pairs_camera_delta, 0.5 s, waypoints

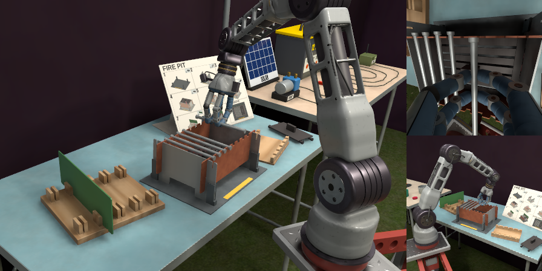R 37 -47 1305, -23 96 14, 51 0 86, 4, tips 18 -10 147, 18 11 146, -18 10 147, -18 -10 147. Base. Camera 681, 6 -90 -42

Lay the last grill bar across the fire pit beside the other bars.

position x=-25 y=+21 z=-10 rotation rx=-0.4 ry=+0.5 rz=+0.5 grip=-4 thumb thumb_x=+0 thumb_y=+8 thumb_z=-4 index index_x=+0 index_y=-12 index_z=-5 middle middle_x=+0 middle_y=-14 middle_z=-6 ring ring_x=+0 ring_y=+14 ring_z=-6 | base forward=+0 left=+0 turn_left=+0.0
